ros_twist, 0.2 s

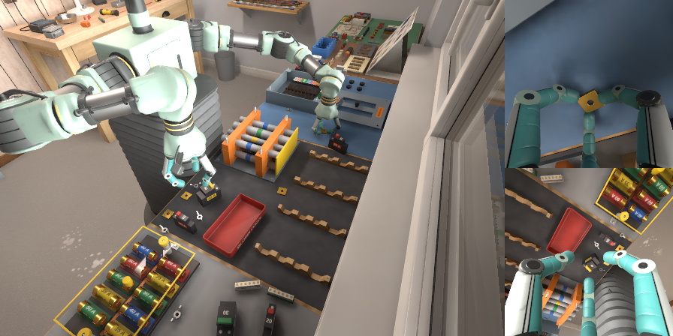R 449 -338 1010, 0 0 -100, -100 -1 0, 50, tips 0 -33 147, 28 17 146, -28 17 147. L 600 317 749, 0 0 -100, 100 9 0, 31, tips 0 23 132, 21 -11 132, -20 -11 132. Base. Camera 812 -667 1492, -36 61 -70, 88 48 -4

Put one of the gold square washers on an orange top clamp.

right_twist: {linear: {x: 0.000, y: 0.000, z: 0.000}, angular: {x: 0.00, y: 0.00, z: 0.00}}
right_gripper: {position: 0.050}
right_thumb: {thumb_x: 0.000, thumb_y: 0.000, thumb_z: 0.000}
right_index: {index_x: 0.000, index_y: 0.000, index_z: 0.000}
right_middle: {middle_x: 0.000, middle_y: 0.000, middle_z: 0.000}
left_twist: {linear: {x: -0.001, y: 0.000, z: 0.079}, angular: {x: 0.00, y: 0.00, z: 0.00}}
left_gripper: {position: 0.016}
left_thumb: {thumb_x: 0.000, thumb_y: 0.000, thumb_z: 0.000}
left_index: {index_x: 0.000, index_y: 0.000, index_z: 0.000}
left_middle: {middle_x: 0.000, middle_y: 0.000, middle_z: 0.000}
cmd_vel: {linear: {x: 0.000, y: 0.000}, angular: {z: 0.00}}
